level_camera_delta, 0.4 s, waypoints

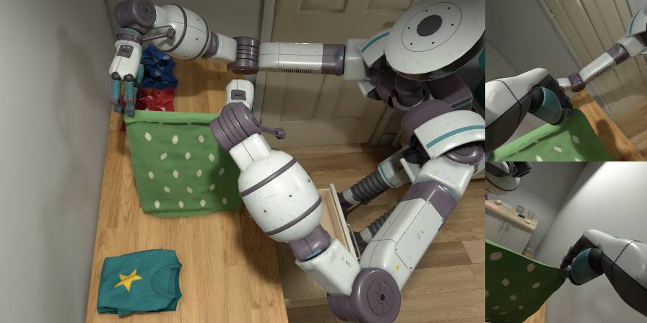R -260 744 743, -6 91 -42, -13 -42 -90, 0, tips 20 55 151, 30 68 155, 5 64 152. L 33 742 744, -2 90 43, 2 43 -90, 0, tips 23 -46 154, 31 -64 155, 11 -61 155. Base. Camera 2019, 4 79 61, 100 -5 0

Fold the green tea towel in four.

R500499498500500500500t506526487i499479490m501492496 L502499498500500500500t503463483i498523488m497512493 B500500500
